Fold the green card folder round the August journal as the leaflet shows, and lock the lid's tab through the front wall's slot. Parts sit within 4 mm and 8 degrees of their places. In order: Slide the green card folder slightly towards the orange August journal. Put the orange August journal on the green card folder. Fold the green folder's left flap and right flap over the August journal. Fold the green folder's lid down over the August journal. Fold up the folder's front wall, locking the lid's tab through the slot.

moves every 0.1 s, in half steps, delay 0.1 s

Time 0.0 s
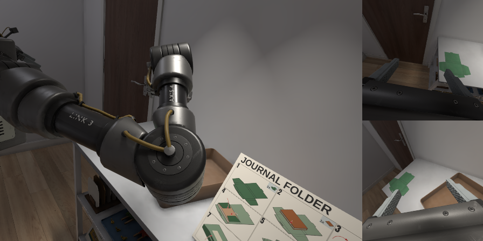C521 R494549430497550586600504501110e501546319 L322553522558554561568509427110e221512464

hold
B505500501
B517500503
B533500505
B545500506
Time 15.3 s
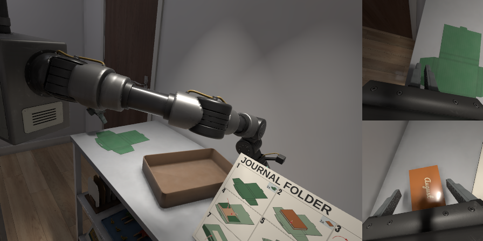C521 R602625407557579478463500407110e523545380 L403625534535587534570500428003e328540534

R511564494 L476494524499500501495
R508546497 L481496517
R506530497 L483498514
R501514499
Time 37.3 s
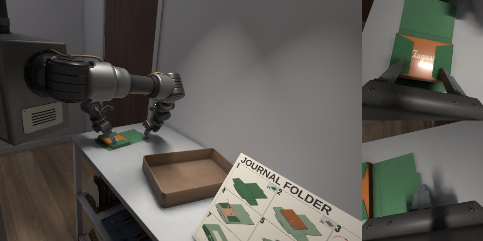C521 R462638539458582539568500574000e493546457 L422636504534588534571500429088e359550521

R499504496
R497494497
R497488497
R496478496
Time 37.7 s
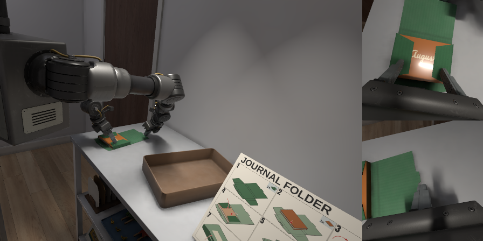C521 R463639538458582539568500573000e494547457 L422636504534588534571500429088e359550521

R496472496
R493464493
R490460490
R486456486
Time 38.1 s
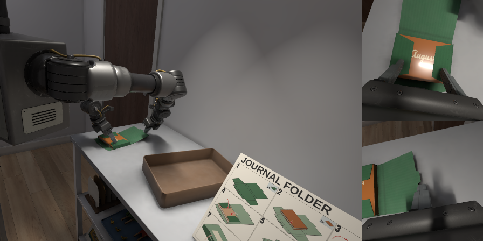C521 R462633538458582539568500573000e496542456 L422636504534588534570500429088e359550521

R483456483
R478458479e515460487
R474460475
R470464471
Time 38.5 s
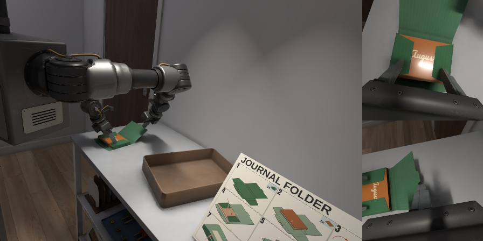C521 R459624535459582539568499573000e499534453 L422636504534588534570500429088e359550521

R470470468
R468476467
R468482467
R478490479
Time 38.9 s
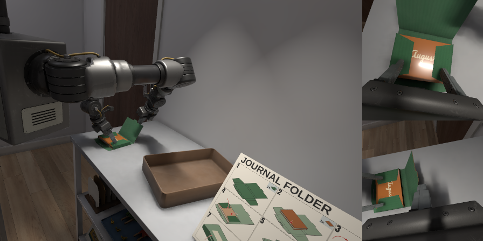C521 R453617528458582539568499573000e502528449 L422636504534588534570500429088e359550521

hold
hold
hold
hold
